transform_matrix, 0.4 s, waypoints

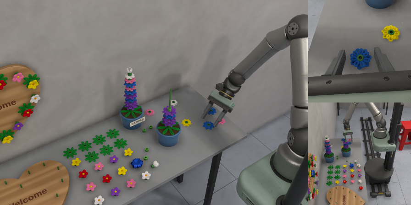R 410 96 37, -13 70 -71, 98 18 0, 57. Camera -311 879 1050, 62 -42 -66, -55 -83 1
matrix: -0.132 0.983 -0.126 0.410 0.693 0.182 0.697 0.096 0.709 0.005 -0.706 0.037; gripper: 0.057

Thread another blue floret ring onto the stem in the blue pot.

matrix: -0.134 0.982 -0.129 0.411 0.692 0.186 0.697 0.096 0.709 0.004 -0.705 0.018
